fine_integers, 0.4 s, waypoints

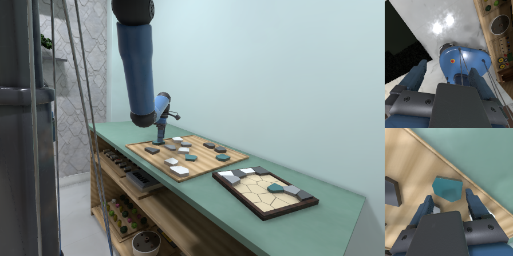R 529 -289 802, 0 -1 -100, 100 -3 0, 73. L 321 225 817, 0 0 -100, 0 -100 0, 94. Base. Camera -563 -367 1133, 97 -8 -23, -6 -99 11
52900,-28887,80239,22557,21815,-145,7252,32116,22512,81718,-31415,-1,4,9400,0,0,0

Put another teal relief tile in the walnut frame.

52884,-28990,78727,22530,21784,-22,5352,32156,22460,81718,-31416,0,4,9400,19,9,2
